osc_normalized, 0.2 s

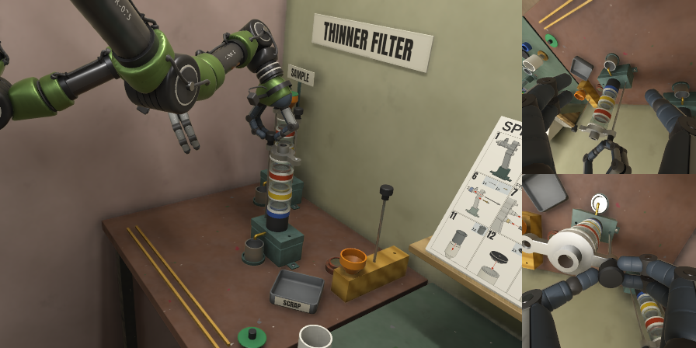R 618 23 294, 0 0 -100, -35 94 0, 20, tips 0 -18 128, 12 17 130, -12 20 131. L 444 101 288, 23 -40 -89, 47 84 -26, 90, tips 0 54 146, 12 -53 147, -12 -53 147. Base. Camera -16 -846 695, 52 74 -42, 83 -55 5

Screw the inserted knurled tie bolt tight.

[0.000, 0.000, 0.000, 0.000, 0.000, 0.000, 0.65, 0.000, -0.061, 0.026, 0.000, 0.050, 0.021, 0.000, 0.058, 0.025, 0.000, 0.000, 0.000, 0.000, 0.000, 0.000, -0.42, 0.000, 0.000, 0.000, 0.000, 0.000, 0.000, 0.000, 0.000, 0.000, 0.000, 0.000, 0.000]
